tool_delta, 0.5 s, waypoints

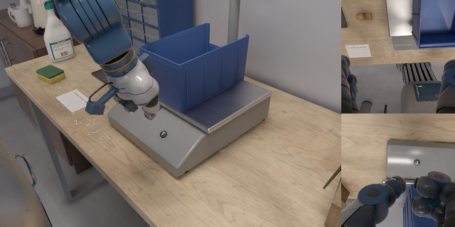R -60 317 481, 27 93 23, -65 0 76, 6, tips 0 -1 114, 15 28 95, -15 27 96. L -114 164 750, 0 100 0, 64 0 -76, 115, tips 0 72 116, 15 -71 117, -15 -71 117. Camera 508, -3 56 83, 100 6 0

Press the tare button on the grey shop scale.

R501563552500482499501t500500500i500500500m500500500 L500501500500500500500
